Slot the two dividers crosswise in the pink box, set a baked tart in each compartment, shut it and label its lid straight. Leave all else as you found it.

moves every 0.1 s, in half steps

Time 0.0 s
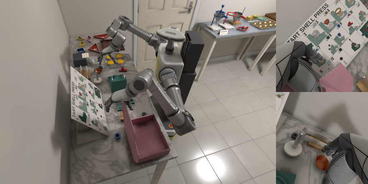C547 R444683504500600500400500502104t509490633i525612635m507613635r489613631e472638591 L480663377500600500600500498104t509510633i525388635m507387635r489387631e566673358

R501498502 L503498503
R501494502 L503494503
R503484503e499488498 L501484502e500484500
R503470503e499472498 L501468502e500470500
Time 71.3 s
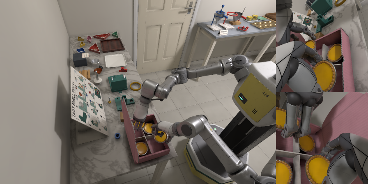C547 R507693369484599506468501405064t512508634i526589635m507589635r489544566e578669451 L538693349488599488574500432059t512487634i526412635m507411635r489455566e625664280

Rt498505500m500498500 Lt498496500
Rt498505500i500497500 Lt498496499
R501498502t498505500 Lt498496499i500502500m500502500
R492506499498496501500t498504500 L493506498498496501500t498495499
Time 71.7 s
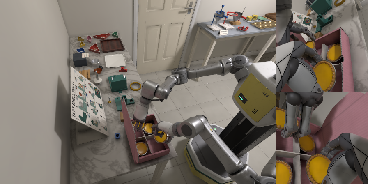C547 R507693369484599506468500405061t512510634i526588635m507588636r489544566e578669451 L538693349488599488574500432059t512487634i526412635m507411635r489455566e625664280

R478518495498486501500t498504499i500497500m500498499 L479520494498486501500t498495500
R473534496498484501500t498504499 L474536493500484500500t498495500
R481546495498488501500t498504500 L482548497500490500500t498496500
R493554498t498505500i500497500m500498500 L493554498498494501500t498496500
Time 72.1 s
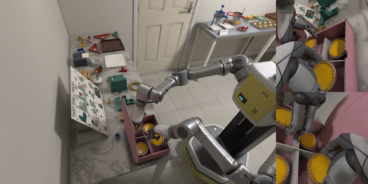C547 R502700368483599503477499403060t512510634i526586636m507587635r489544566e579669447 L533700348490599486579500439059t512487634i526412635m507411635r489455566e624668283

R500554500t498505500 L500554500498498501500t498496499
R504546502t498505499 L504548502t498495499
R504536502t498505500m500498500 L503536503t498495499
R503520503t498505500 L503520500t498496500
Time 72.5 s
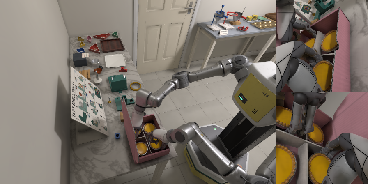C547 R502711368483598503477499403059t512511634i527586636m507586635r489544566e580674446 L533711348489598486580500440059t512487634i526412635m507411635r489455566e625674284

Rt498505500 L503506500t498496500e498498501
Rt498505500 Lt498496500
R503496500t498505500 L501496502t498495500
R503498500t498505500 Lt498496500
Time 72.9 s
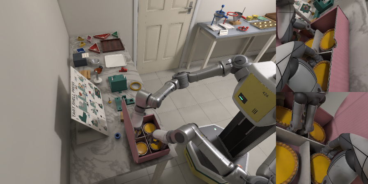C547 R501712368483598503477499403059t512511634i527586636m507586635r489544566e580675446 L533712347489598486580500440059t512487634i526412635m507411635r489455566e626674283

Rt498505499 Lt498496500
Rt499502500i500499500m500499500 Lt499498500i500501500m500501500
R503496503t500499500i500501500m500501500 Lt500500499i500499500m500499500
L501494502t500501500
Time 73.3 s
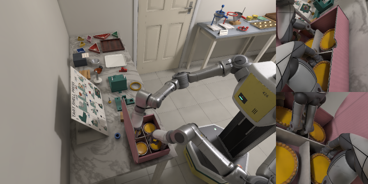C547 R501712368483598503477499403060t512510634i527586636m507586635r489544566e580675446 L533712347489598486580500440060t512488634i526412635m507411635r489455566e625674283

R503494503t500499500i500501500 Li500499500m500499500
R503494500i500501500m500501500 L501494502t500501500i500499500m500499500
R503494500t500498500i500502500m500502500 Lt500502500i500498500m500498500
Rt499495500i500506500m500506500r500500501 L503496500t499505500i500494500m500495500r500500501
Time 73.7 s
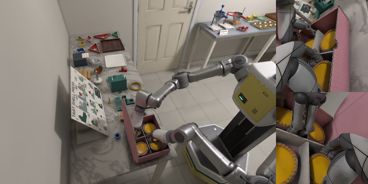C547 R501711368483598503477499403063t512509634i527588636m507588635r489544566e580674446 L533711348489598486580500440063t512489634i526410635m507410635r489455566e625673283

R503496503t499492500i499511500m500511500r500499503 L503496500t499508500i500491500m500491500r500501503
R503486503m500509500r500499504 L503486500m500493500r500501504
R504474502t500497500r500499504 L503474503r500501504
R503456500t500501500 L503458503t500501500
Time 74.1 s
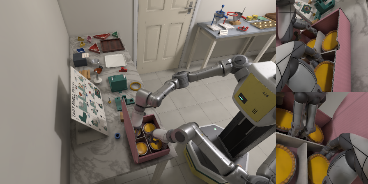C547 R501709368483598503477499403081t510501634i526598636m507598635r489543570e580673446 L533709347489598486580500439079t511497634i526402635m507402635r489457570e625672283

R503442500 L501442502
R503440500 L500440500
R504452502 L501452502
R501470502 L503470500
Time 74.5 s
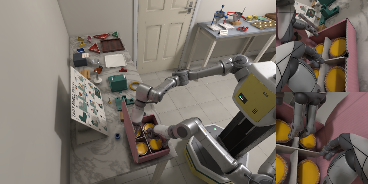C547 R502698368483598503477499403080t511503634i526598636m507598635r489543571e579668446 L533698348489598486580500439079t511497634i526401635m507402635r489457571e623666283

R501486502
L501496502
hold
Rt500498500 Li500501500
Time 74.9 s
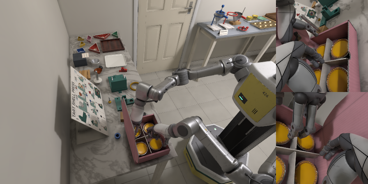C547 R501696368483598503477499403080t511503634i526598636m507598635r489543571e578667446 L533696347489598486580500440079t511497634i526401635m507402635r489457571e623665283

R501488507497504497500t500501500i500497500m500496500 L503484497501496502500t501497500i500505500m500504500
R499472514492510491500t501505500i500493500m500493500 L505464491503490503500t501493500i500508500m500507500
R503458531484516484500t502509500i500490500m500490500 L499440490504482507500t502490500i500510500m500510500
R511450551479522478500t502509500i500489500m500489500 L489418496506476510500t502489500i500511500m500511500
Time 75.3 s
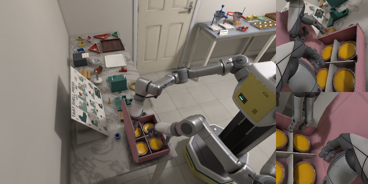C547 R502690372491600497469494405066t512508634i526590636m507590635r489543571e578666449 L532688346487598487585504447063t512489634i526411635m507410635r489457571e624663282

R517450567474528475500t502509500i500489500m500489500e499510571 L480402504507472512500t502489500i500511500m500511500
R523454577473530473500t502509500i500489500m500489500e506522581 L475398508507470512500t502490500i500511500m500511500
R520456583471530472500t502510500i500489500m500489500e509524576 L472394510507470512500t502491500i500511500m500511500
R511456582473530471500t502510500i500489500m500489500 L471392509507470512500t501491500i500511500m500511500
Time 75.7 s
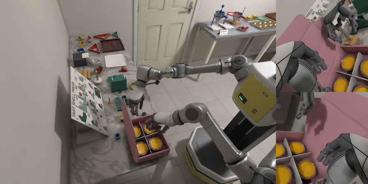C547 R506681387507597477447484417041t513519634i526577636m507576635r489543571e579670466 L526666347481598490593515468037t514477634i526424635m507424635r489457571e619655285

R496454579473532471500t502510500i500494500m500495500 L471394509509470514500t501491500i500505500m500505500
R479454575473530471500i500498500m500499500 L472396508509470514500t501493500i500504500m500505500
R463454568473530471500t500503499i500496499m500497499r500500499e500490513 L471394509509468514500t500498499i499502499m500503499e472442544
R449456558473530471500t500500499i500498500m500498500r500500501e495472504 L471394509506468513500t500501500i500501500m500502500
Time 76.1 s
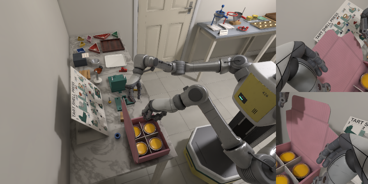C547 R501671401519587455426483435028t515527634i526571635m507572635r489543570e580671475 L519644349475596491597524491024t515470634i526430635m507430635r489457571e614643293

R439460549473532473500t500502500 L464402504507468515500t500499500i500501500m500501500
R431460545474532475500r500500501 L449412498510466515500t500498500m500501500
R432470531473532473500t500504500i500499500m500499500r500501498 L433442488510466515500t500496500r500499498
R438478513473532473500t500501500i500501500m500499500r500501500 L422476479507468515500t500499500m500500501r500500501
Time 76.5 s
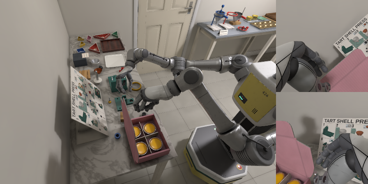C547 R486663409523571434411488457024t515530634i526570636m507570635r489544570e578662473 L507628348468594491593533516021t515468634i526431635m507431635r489456570e608633306

R451494489475530474500t500501500i500500499r500500501 L428502477505474512500t500498500i500501500m500501500r499500500
R466504466478528477500t500501500i500501500m500501500r500499501 L446508480502482509500t500500501i500500501m500499500r500500502
R482508457482524481500m500501500 L470506486501490507500i500499500
R494510458486518486500 Lt500501500i500499500m500499500
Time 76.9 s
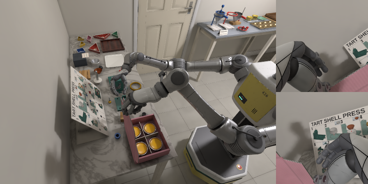C547 R479664402520556420403499475024t515530634i526571636m507571635r489543571e577661466 L496629345465593489589537528021t515468635i526430636m507430635r489456572e605632315

R501506470491512492500
R503504485
hold
hold
hold
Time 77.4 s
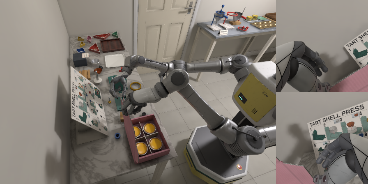C547 R478665400518553417402500479024t515531634i526571636m507571635r489543571e577663465 L496629345464593489589538527022t515469634i526430635m507430635r489456572e605632315

hold
R506496498
R507496496 L505498496
hold
hold
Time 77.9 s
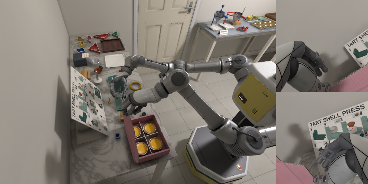C547 R478664399518553417402500479024t515531634i526571636m507571635r489543571e578664465 L496629344464593489589538527022t515469634i526430635m507430635r489456572e605632314

hold
L504516502
L505534503
L504542502
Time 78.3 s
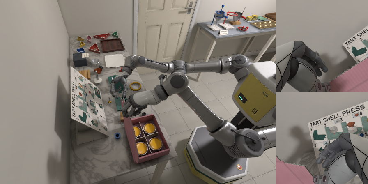C547 R478664399518553417402500479024t515531634i526571636m507571635r489543571e578664465 L497634345464593488588538527022t515469634i526430635m507430635r489456572e605635314

L503540497501500502500e499526493
L503536497e501520492
L503530497
L504518499
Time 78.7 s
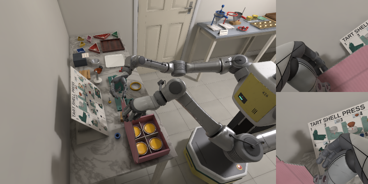C547 R478664399518553417402500478024t515531634i526571636m507571635r489543571e578664465 L496642345463592489588538527022t515469634i526430635m507430635r489456572e606640311

hold
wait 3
Lt500499500i500502500m500502500
Lt501496500i500505500m500505500
hold
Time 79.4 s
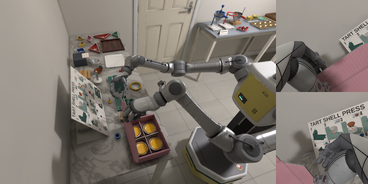C547 R478664399518553417402500478024t515531634i526571636m507571635r489543571e578664465 L496642345464592489588538527019t516468634i526432635m507432635r489456572e606640311

Lt501496500i500505500m500505500
Lt501497500i500505500m500505500
Lt500497500i500505500m500505500
Lt500497501i500506500m500505500
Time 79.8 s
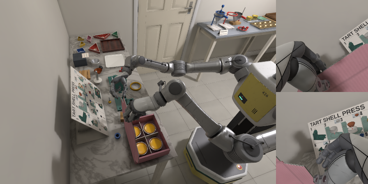C547 R478664399518553417402500478024t515531634i526571636m507571635r489543571e578664465 L496642345464592489588538527009t516463634i526438636m507438635r489456572e606640311

Lt500497501i500506500m500505500
Lt501496500i500506500m500505500
Lt501494500m500504500
Lt501496499i499502499m500501499
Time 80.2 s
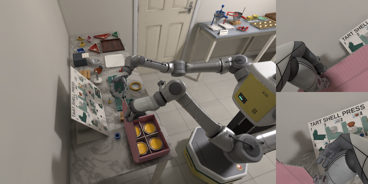C547 R478664399518553417402500478024t515531634i526571636m507571635r489543571e578664465 L496642345464592489588538527001t517461635i527443636m507443636r489456572e606640311

Lt501491497i498504498m499503498r500500498
Lt502486495i498507497m499506497r500500497
Lt502485494i498508497m499507496r500500497
Lt501485495m500507496r500500497
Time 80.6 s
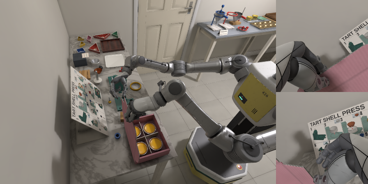C547 R478664399518553417402500478024t515531634i526571636m507571635r489543571e578664465 L496642345464592489588538527000t517459634i526444636m506443635r489456569e606640311

Lt501485495i498508497r500500497
Lt501485495r500500497
Lt501485495r500500497
Lt501485495r500500497
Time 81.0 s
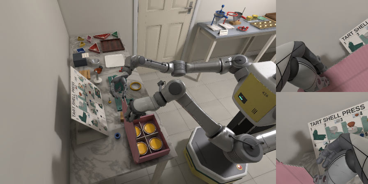C547 R478664399518553417402500478024t515531634i526571636m507571635r489543571e578664465 L496642345464593489588538527000t517459634i526444636m507443635r489456566e606640311

L506496500500500503500t501485495r500499497
L513500503496500514500t501485495r500499497
L522502505492500525500t501485495
L529506507490500532500t501485495r500499498
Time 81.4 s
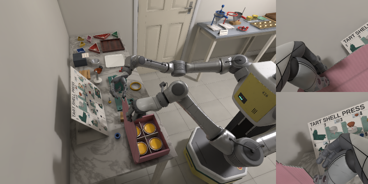C547 R478664399518553417402500478024t515531634i526571636m507571635r489543571e578664465 L498642346455588486584547526000t517459634i526444636m507443635r489455562e607644307

L529508507490500535500t501485495m499507497
L526514507488500536500t501485495r500499499
L524518506490500535500t501485495
L521524506489500533500t501486495
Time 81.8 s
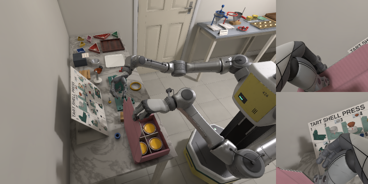C547 R479664399518553417402500478024t515531634i526571636m507571635r489543571e578664465 L503643347434573480569568522000t517458634i527443636m507443636r489454561e610654300

L517528504489500533500t501486495i497510496e516546482
L514534504489502533500t501487496m499508496
L510540502489502533500t500488496
L506544500489500533500t501487496i497511497
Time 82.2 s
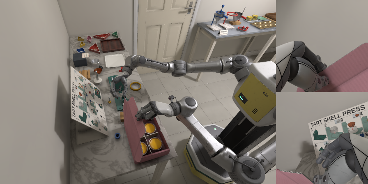C547 R479664399518553417402500478024t515531634i526571636m507571635r489543571e577664465 L507646348418552476550585516000t518456634i527441636m507441636r489454561e614663297

L500546500489498533500t501488496
L500546500489500533500t501490496i496512496
L500544500489500533500t500490496m499511495e509538505
L497540500489500533500t501490496e503528510
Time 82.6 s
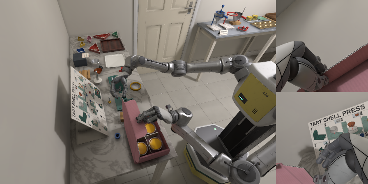C547 R479664399518553417402500478024t515531634i526571636m507571635r489543571e577664465 L507652348408528472527596509000t518456634i526441637m507441636r489454561e616673297

L495536497489500533500t501488496i497511496m499509496
L493536498490500532500t501487495i498510496
L493532498490500529500t501487495
L496524498494500518500t501487495
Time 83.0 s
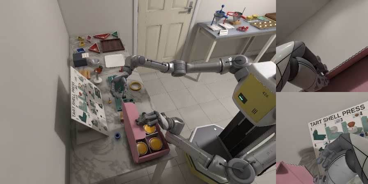C547 R479664399518553417402500479024t515531634i526571636m507571635r489543571e577664465 L506657348405503470503600501000t517457634i527441637m507441636r489454561e616677300

Lt501486495
Lt501486495m499508496
Lt501486495
R502500499 L496506498500500494500t501489496i498507497m500506497
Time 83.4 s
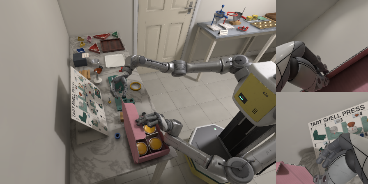C547 R479664399518553417402500479024t515531634i526571636m507571635r489543571e577664465 L506657348404500471500600501000t517457634i527441636m507441636r489454561e615678301

L500494500505500481500t500496499i499503499m500502499
L504478499510500465500t500501500i500501500m500501500e503486485
L506468500512500458500i499500500m499500500e501476483
L506464500514500457500t500501500i500500499m500499500e497472490
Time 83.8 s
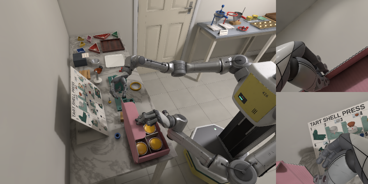C547 R479664399518553417402500478024t515531634i526571636m507571635r489543571e577664465 L506654348406520471519598506002t517458634i527440637m507440636r489454561e616675298

L506464500514500457500t500501500i500499500e492468496
L506462500512500458500t500503500i500497500m500497500e490462498
L524458506510500468500t499507500i500491500m500493499r500501503e490466501
L546456514506500479500t498510500i499488500m500491499r500501506e493470498
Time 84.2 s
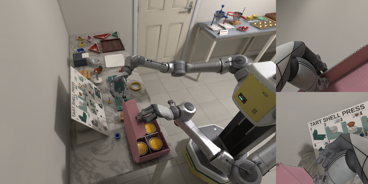C547 R478665399518553417402500478024t515531634i526571636m507571635r489543571e578664465 L508648349416548475546588514008t517461634i527436637m507436636r489454561e615667297

L561450514506500485500t499509500i499492499r500501506e499474490
L569446510508502488500t499505500i499497499r500501506e501476489
L578440503514504488500r500501505e506476482
L586436493518506490500r500501504e511476475
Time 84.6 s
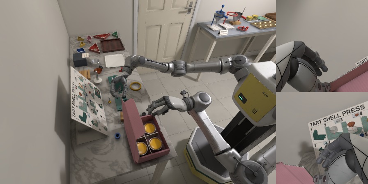C547 R479664399519553417402500478024t515531634i526571636m507571635r489543571e578664465 L522638351421558480555582519024t515469634i526429636m507429635r489456569e615662293

L592430488521506490500e512476474
L592430488521506490500e510476478
L590430490521506490500e507472484
L592430488521506490500e507470484
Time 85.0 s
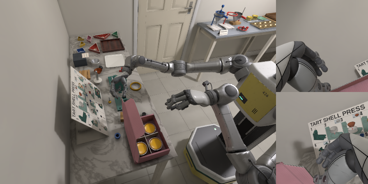C547 R479664399518553417402500478024t515531634i526571636m507571635r489543571e578664465 L541624350424565493561574527024t515469634i526429636m507429635r489456571e618656288

L592430488522506489500e504468489
L592430488522506489500e500466494
L592432483522508489500e504464492
L588438474522508489500e526448463
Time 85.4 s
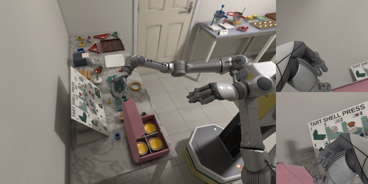C547 R479664399519553417402500478024t515531634i526571636m507571635r489543571e577664465 L561610347429570508568564534024t515469634i526429636m507429635r489456571e619649286

Re498492491 L563466442525508489500e570458418
L538498411527508488500e605490389
Re498496491 L502532399525508487500e602536407
L471550409524508488500
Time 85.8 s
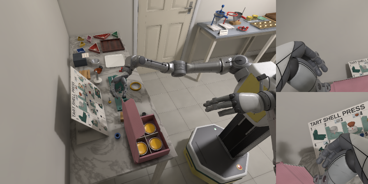C547 R479664399518553417402500478024t515531634i526571636m507571635r489543571e577664465 L569609333437573525576552540024t515469634i526429636m507429635r489456571e636646267

L447562427522508489500
L434568440521508490500e520594496
L431568448522506492500e509588508
L429570450522506492500e509574511
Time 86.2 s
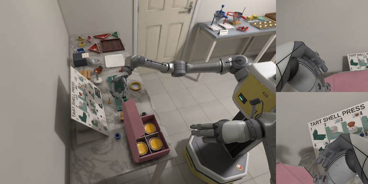C547 R478665399518553417402500479024t515531634i526571636m507571635r489543571e577664465 L556623319445572541582538543024t515469634i526429636m507429635r489456571e643664264

L431570448519506492500e509560511
L431570448519506492500
L429570450519506492500
L429570450520506493500
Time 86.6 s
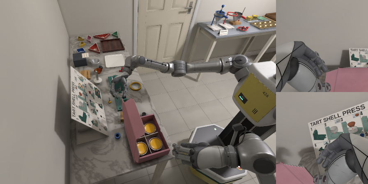C547 R479664399518553417402500479024t515531634i526571636m507571635r489543571e578664465 L541638309452569555587526543024t515469634i526429636m507429635r489456571e644674266

L429570450522506492500
L430570451521506490500
L427570454521506490500
L425568461519506492500
